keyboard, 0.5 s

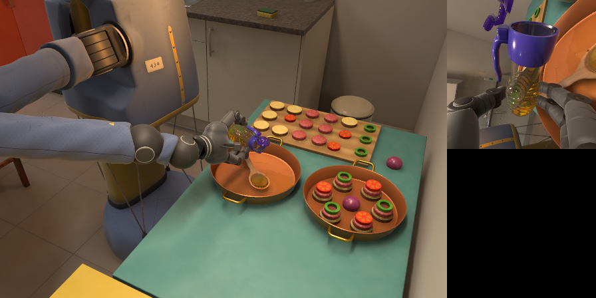R 51 626 929, 56 33 76, -4 93 -37, 51, tips 0 -36 176, 15 37 178, -15 37 178. Base. Camera 729, 0 59 81, 100 0 0

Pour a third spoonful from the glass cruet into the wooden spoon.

> d30 r6 k13 e2 l3 x15
